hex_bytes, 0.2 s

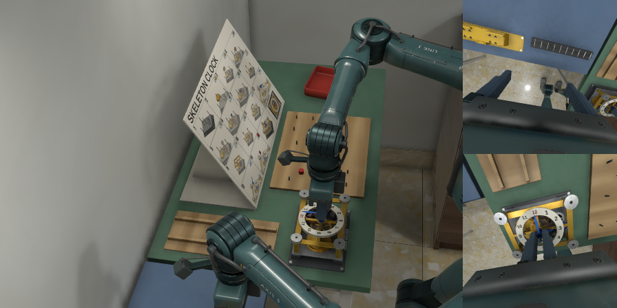R 129 1050 936, 0 100 0, 21 0 98, 12. L -51 967 634, 0 100 0, 22 0 97, 110. Base. Camera 1139, -4 68 73, 100 7 0

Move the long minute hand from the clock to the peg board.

83E8896FC800800800FFF800800800800800800000800800800
